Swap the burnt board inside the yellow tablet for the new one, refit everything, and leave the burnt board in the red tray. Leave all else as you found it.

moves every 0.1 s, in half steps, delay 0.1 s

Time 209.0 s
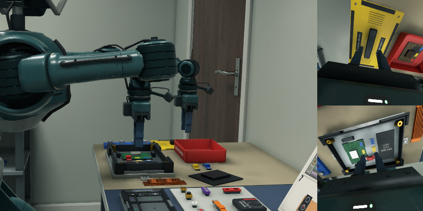C508 R490578579500600500520500402027e500514505 L526582652499600499519500402041e455522677

R610502502
R608502502
R606502502
R596506503
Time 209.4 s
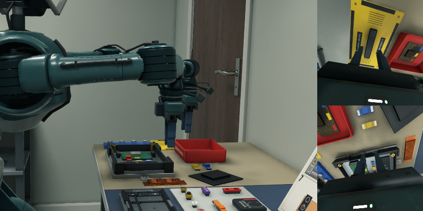C508 R513577579500600500520500402027e500516506 L526582652499600499519500402041e455522677

R578514502
R550524502
R522532502
R504524500
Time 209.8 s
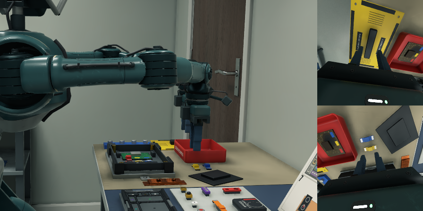C508 R529580580500600500520500402027e500519511 L526582652499600499519500402041e455522677

hold
hold
hold
R500516500
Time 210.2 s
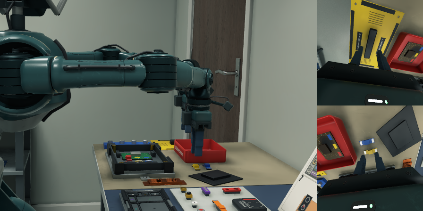C508 R530583580500600500520500402027e500521511 L526582652499600499520500402041e455522677

R500532500
R500538500
R500532498
R498524498
